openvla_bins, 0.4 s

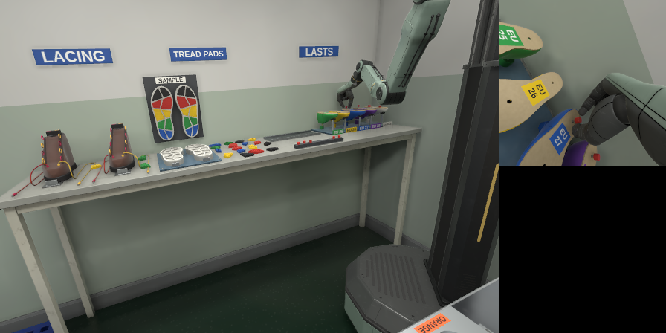R 611 -388 1567, 31 77 55, -63 -26 73, 9, tips 20 36 149, 21 77 150, 8 52 82, -13 49 76. Base. Camera 1111, -7 -95 -31

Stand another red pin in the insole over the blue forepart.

122 115 116 128 128 128 19 128 128 128 128 128 128 128 128 130 128 128 130 128 128 128
